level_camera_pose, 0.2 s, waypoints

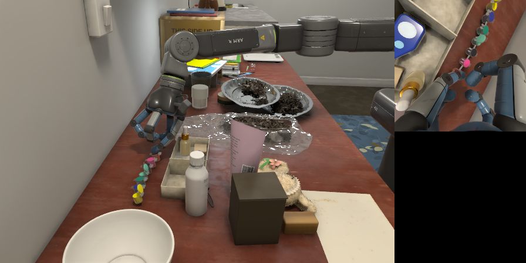R -96 364 620, -23 88 -41, -94 -10 32, 3, tips 0 4 144, 23 0 108, 0 23 108, -23 0 108. Camera 397, 1 45 89, 100 -1 0
R476591405477588459406490532003t500500500i500500500m500500500r500500500

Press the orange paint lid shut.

R476593405477588459406490532010t500493504
